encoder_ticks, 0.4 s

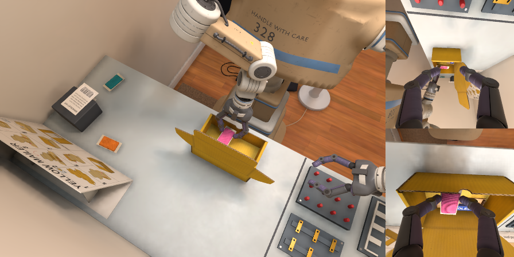R joints 107 -12 -113 106 -68 -6 117, 337 -26 66, 28 -1 -96, 0 100 -1, 35, tips 0 -25 146, 0 27 147. L joints 119 66 -124 111 -41 32 -27, 377 252 173, 8 -67 -74, 99 12 -1, 40, tips 0 29 146, 0 -28 147. Torso joints 525. Base. Camera 704 33 873, -36 -20 -91, -50 87 1
3269,1911,757,3258,1277,1974,3378,35,0,-25,146,0,27,147,3404,2801,632,3312,1578,2416,1738,40,0,29,146,0,-28,147,525,0,0,2048

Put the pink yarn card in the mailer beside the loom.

3202,1901,701,3203,1311,1919,3337,20,0,-18,145,0,17,144,3404,2801,633,3312,1578,2416,1738,40,0,28,146,0,-28,147,525,0,0,2048
